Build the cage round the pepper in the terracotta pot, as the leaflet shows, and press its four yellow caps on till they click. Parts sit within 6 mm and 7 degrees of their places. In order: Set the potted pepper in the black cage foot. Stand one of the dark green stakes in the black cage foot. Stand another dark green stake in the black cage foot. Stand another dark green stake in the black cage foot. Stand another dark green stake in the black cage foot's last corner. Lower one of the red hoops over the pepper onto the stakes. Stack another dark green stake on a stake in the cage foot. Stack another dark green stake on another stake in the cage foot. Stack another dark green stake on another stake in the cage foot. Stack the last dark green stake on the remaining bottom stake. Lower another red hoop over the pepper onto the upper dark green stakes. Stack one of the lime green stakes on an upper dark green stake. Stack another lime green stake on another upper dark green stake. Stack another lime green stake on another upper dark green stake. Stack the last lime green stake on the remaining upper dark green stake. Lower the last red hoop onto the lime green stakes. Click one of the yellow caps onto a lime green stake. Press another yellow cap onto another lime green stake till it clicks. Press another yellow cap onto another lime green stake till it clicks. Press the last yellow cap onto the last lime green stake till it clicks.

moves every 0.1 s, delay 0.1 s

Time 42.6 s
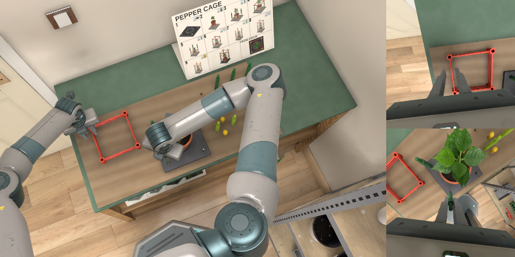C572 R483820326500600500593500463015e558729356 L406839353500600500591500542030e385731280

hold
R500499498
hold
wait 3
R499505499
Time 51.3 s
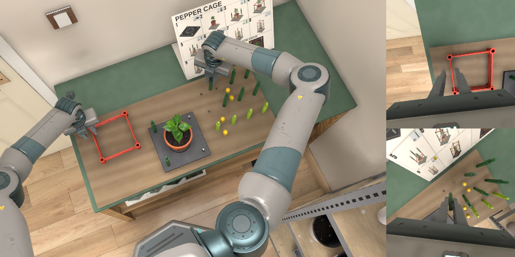C572 R522817400500600501593500463015e584716350 L406839353500600500591500542030e384731279

R461488451
R461494451
R463499454
R472508464
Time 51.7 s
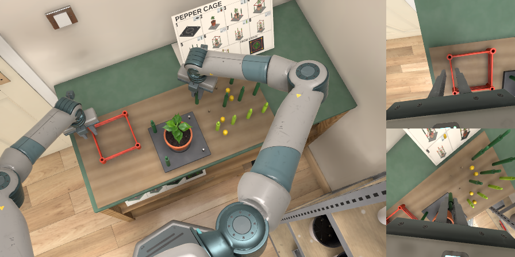C572 R508813382500600500593500463015e582715351 L406839353500600500591500542030e384731279

R482515477
R492515489
R497512495
R500506498
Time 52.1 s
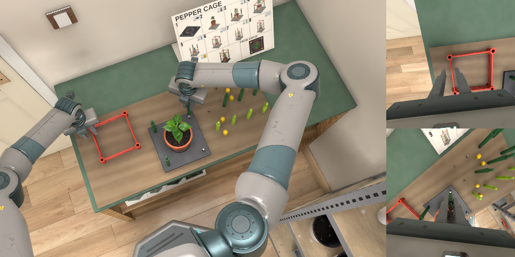C572 R502818375500600500593500463015e578718352 L406839353500600500591500542030e384731280

R500503498
R500501499
hold
hold
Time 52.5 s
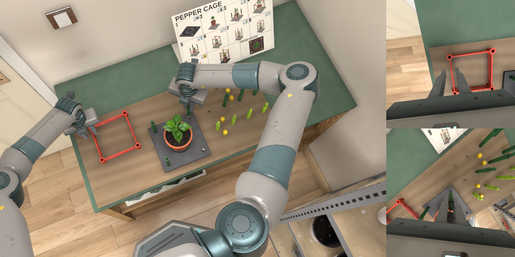C572 R502820375500600500593500463015e578719352 L406839353500600500591500542030e384731280

hold
R500505498
R500510498
R499515498
R499516499e492506502
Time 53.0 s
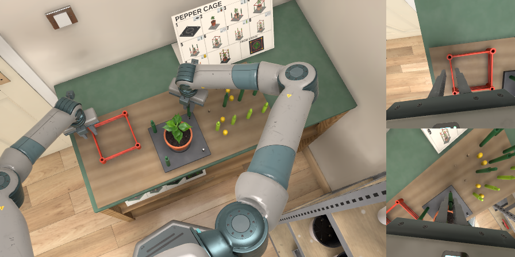C572 R503822375500600500593500463015e577720352 L406839353500600500591500542030e384731279

R499514499
R500511499
R500506498
hold
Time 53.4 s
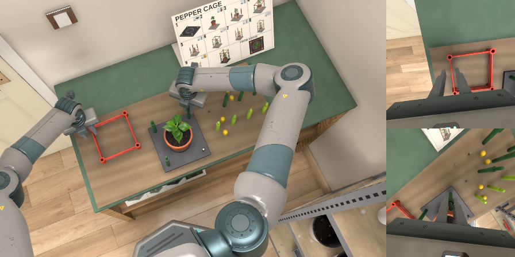C572 R502827375500600500593499463015e575722353 L406839353500600500591500542030e384731280

hold
hold
R500502499
R500506499
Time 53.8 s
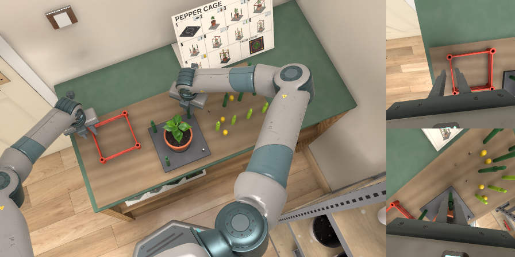C572 R502828375500600500593500463015e575722353 L406839353500600500591500542030e384731280

R500509499
R499509499501500500524
hold
R500502498
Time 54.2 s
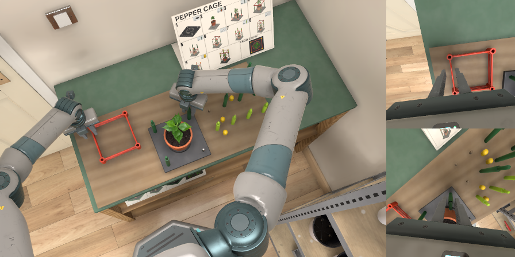C572 R502832375500600500593500463038e574724353 L406839353500600500591500542030e384731279

hold
R500498498
R499492498
R499483499
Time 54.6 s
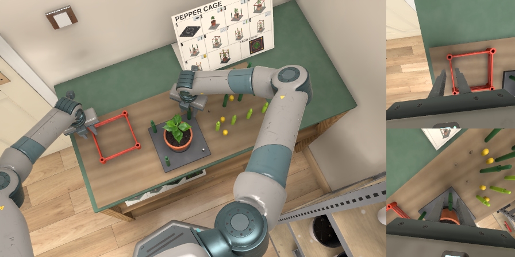C572 R502832375500600500593500463039e574724352 L406839353500600500591500542030e384731280

R501467499
R505455501
R516452506
R530458510
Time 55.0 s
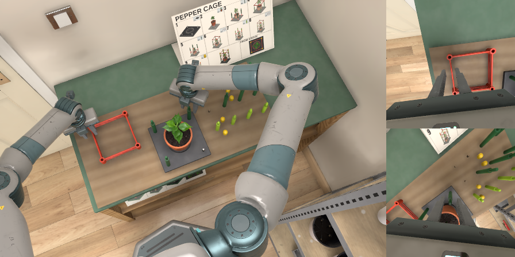C572 R503820376500600501593500463039e578720352 L406839353500600500591500542030e384731280

R543471516
R551484519
R555496521e527490485
R555503522
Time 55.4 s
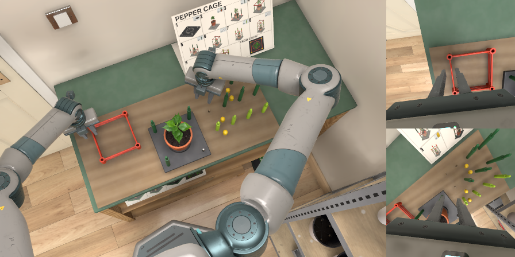C572 R519811382500600500593500463039e589713347 L406838353500600500591500542030e384731280

R552509521
R547514518
R532517511
R516517505
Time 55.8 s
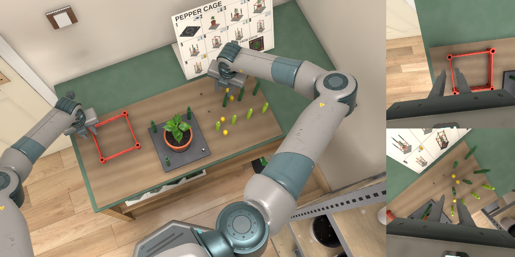C572 R537815390500600500593500463039e598712342 L406839353500600500591500542030e384731279

R504511501
hold
hold
R500499498
